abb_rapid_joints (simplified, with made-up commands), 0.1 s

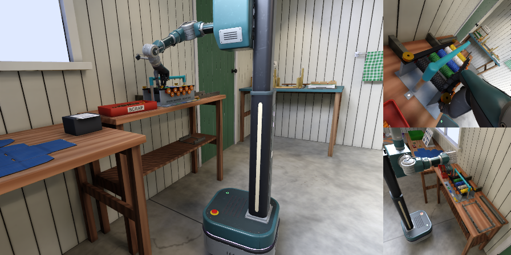R joints 93 6 -115 84 -97 101 -20, 521 -6 950, 0 0 -100, 12 -99 0, 35, tips 15 22 124, 23 72 125, 7 72 125, -10 40 66, -22 38 59. Torso joints 764. Base. Camera -290 1073 1015, 47 -84 -25, -88 -48 -4
MoveAbsJ [93.0,6.2,-114.6,84.0,-96.9,101.0,-19.5], v10, fine, tool0;
g_MoveTo 34.7;
Set_thumb [14.5,22.3,124.5];
Set_index [23.4,72.0,125.5];
Set_middle [6.5,72.0,125.4];
Set_ring [-9.8,40.4,65.7];
Set_little [-21.5,38.4,58.9];
Set_torso [763.9];
Set_base [0.0,0.0,0.0];

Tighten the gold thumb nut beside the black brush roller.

MoveAbsJ [93.6,9.4,-115.4,84.4,-98.2,99.8,-22.0], v200, fine, tool0;
g_MoveTo 34.8;
Set_thumb [14.7,22.2,124.5];
Set_index [23.3,72.0,125.5];
Set_middle [6.5,72.6,125.3];
Set_ring [-9.8,40.5,65.0];
Set_little [-21.5,39.4,59.7];
